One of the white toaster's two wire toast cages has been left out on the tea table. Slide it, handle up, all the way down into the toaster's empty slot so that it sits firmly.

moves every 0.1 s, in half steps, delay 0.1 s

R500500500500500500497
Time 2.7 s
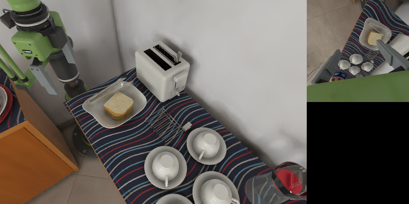C553 R442586336500600500512500599104

R512508501500508498500
R530518505503518497490
R555534510506532493500
R576544511507544489493
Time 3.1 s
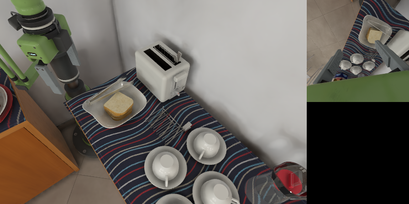C553 R446589336501600501520499598094

R592554513507554487500
R597556514508558485493
R602558513508560485500
R602558513508562484493
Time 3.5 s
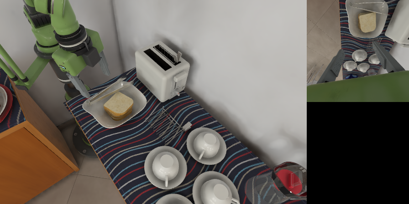C553 R463599339511599504553491584081

R604558512508562484500
R602558511508560484492
R602558511508560485500
R600558511508560485493
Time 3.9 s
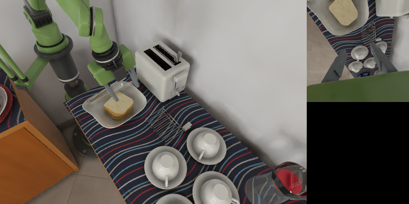C553 R484611342522597503581480555066

R601556509508562484500
R601556509508560484493
R599558508508560484500
R597560508508560485493
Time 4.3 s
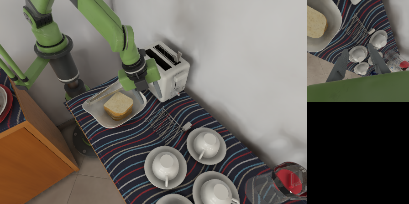C553 R503622344531595498594469516053

R591562506508562485500
R585564505508562484495
R575568504508560484500
R565570502508560484495
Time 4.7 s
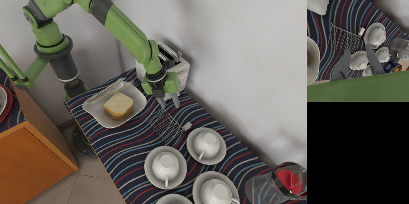C553 R521635345538592489588461475041

R557574502508560485500
R549576500508560485496
R544576499508558485500
R537568499505552487500
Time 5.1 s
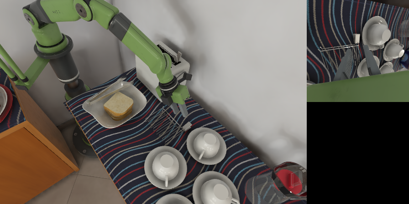C553 R532650346539589478567456440032

R529552499504540491500
R518532501502524492500
R509516498501514496500
R504508499500506498500
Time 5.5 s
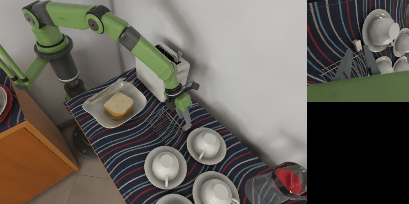C553 R537659345539588471547455425032

hold
hold
R500500500
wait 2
R505512495499502498500
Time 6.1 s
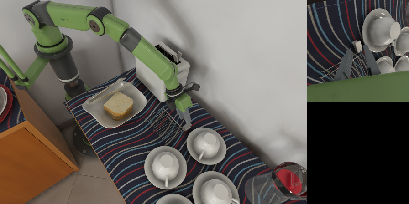C553 R537660345538588471546455424032

R513524491497502497500
R516534487
R515530489
R513528489
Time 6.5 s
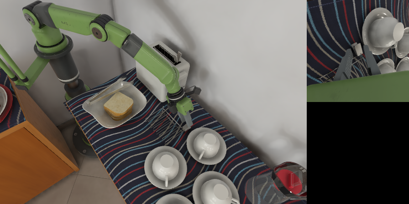C553 R539665344539587469545453424032

R510522492
R505514495
hold
hold
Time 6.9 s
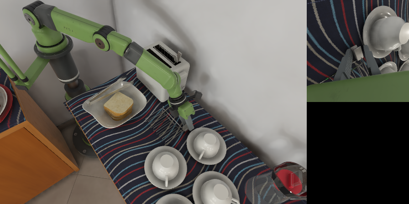C553 R541668342539587469545453424032

hold
R500500500500500500468
hold
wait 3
R500500500
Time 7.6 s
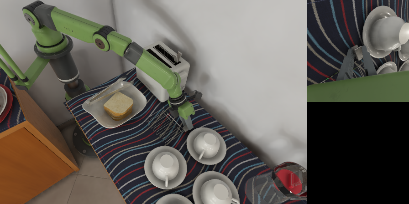C553 R541668342539587469545453424018

hold
hold
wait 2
R502484499502500499500
R504466499503500495500
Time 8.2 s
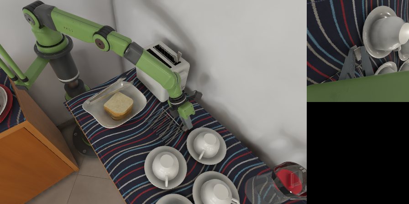C553 R541668342539587469545453424017

R507446498506500491500
R506434500509500490500
R509414498514500485500
R511398499517500480500
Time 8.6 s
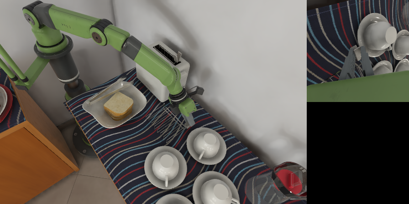C553 R542659342543586473542454422017

R512388501521500474500
R511386507521500472500
R505386512524500471500
R502388517524500469500
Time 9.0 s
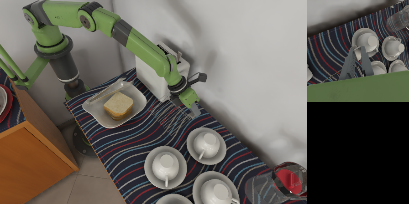C553 R544638343557581484535458416017

R495392521524500469500
R492396525524498469500
R489398528525498467500
R486404530527500468500
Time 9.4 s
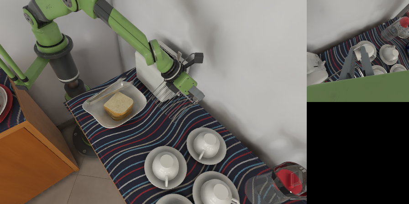C553 R544616346573568496527466410017

R483406535527500468500
R478414538526500469500
R471426548524498469500
R463440559524498469500
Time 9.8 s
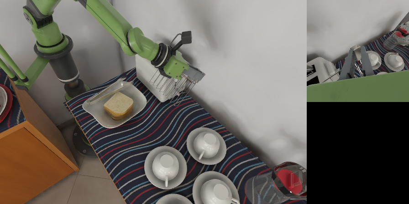C553 R540598353586551506520477405017

R453458573524498469500
R442472582526500469500
R436488589524500469500
R436494589522500470500
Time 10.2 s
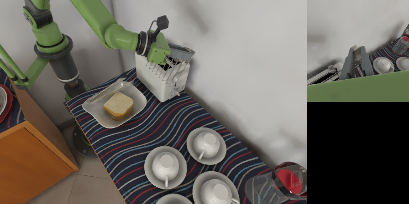C553 R531589366595530513517490402016

R442498582519498474500
R449500572518498478500
R464502553514498485500
R478500531509498490500
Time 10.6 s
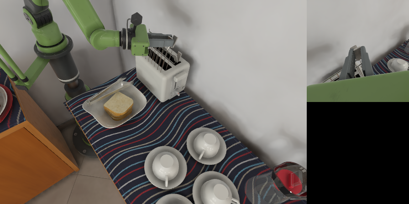C553 R519588382598510515515500401016

R492500516
R496502509
hold
R500500502
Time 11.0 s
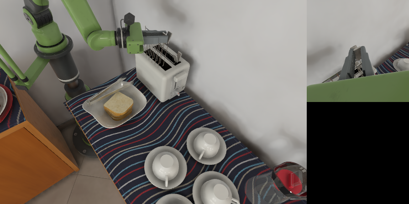C553 R516588387599505516516503401016

hold
hold
R507504506500500498500
R514510512
R517514515502502499500
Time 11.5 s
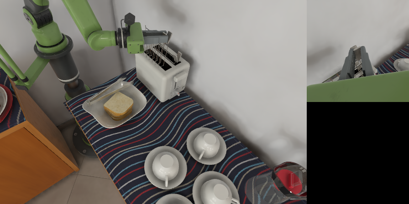C553 R517588387599504516516503401016

R517514513
R517512513
R517512513
R516516510
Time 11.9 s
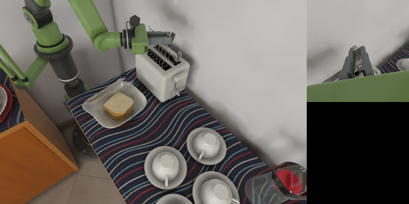C553 R520591390599504516515504401016

R513518507
R509514506
R507510506502500499500
R503508503503500495500
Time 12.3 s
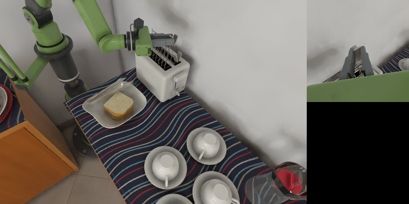C553 R522594392599504516515504401016

R497506497506500493500
R491506494506500491500
R489506493508500492500
R493504494
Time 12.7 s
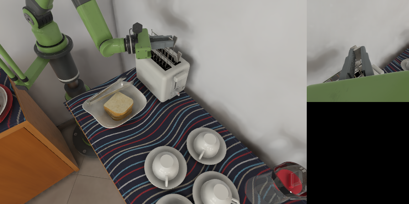C553 R522595391599498516516507401016

hold
hold
hold
R495512497503500495500
R489526493507500489500
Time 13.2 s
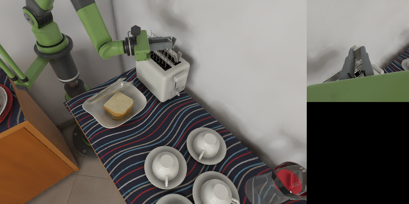C553 R521596391599497515516508402016

R486544490509500490500
R490554491506500491500
R495564495503500495500
R499566498
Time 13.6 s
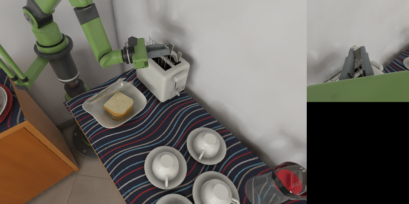C553 R519603389598490515516512402016

R500556500
R500542500
R500530500
R500524500
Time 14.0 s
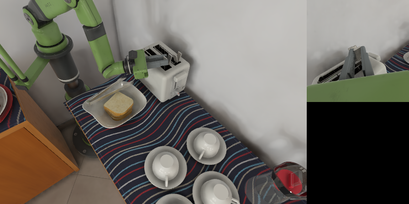C553 R519614389598488515516512402016

hold
hold
R500502502
hold
hold
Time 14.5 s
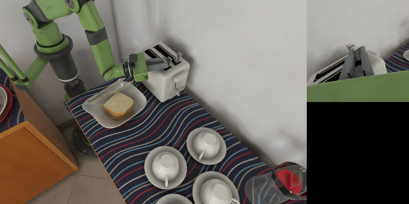C553 R519617389598489515516513402016

hold
R500500500500500500518
hold
hold
hold
